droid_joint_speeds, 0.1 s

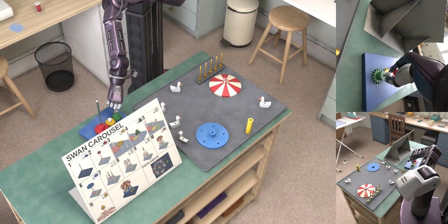R joints 52 118 -102 77 -104 22 -139, 92 -741 879, -23 -13 -96, 49 -87 0, 4, tips 13 28 104, 13 51 106, 5 37 57, -9 34 51, -18 34 46. Torso joints 622. Base. Camera 770 -1786 2197, -26 62 -74, 92 39 0

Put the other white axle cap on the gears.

[0.02, -0.05, -0.07, -0.02, -0.09, -0.04, 0.11, 1.00, 0.000, 0.000, 0.000, 0.000, 0.000, 0.000, 0.000, 0.000, 0.000, 0.000, 0.000, 0.000, 0.000, 0.000, 0.000, 0.000, 0.000, 0.000, 0.00]
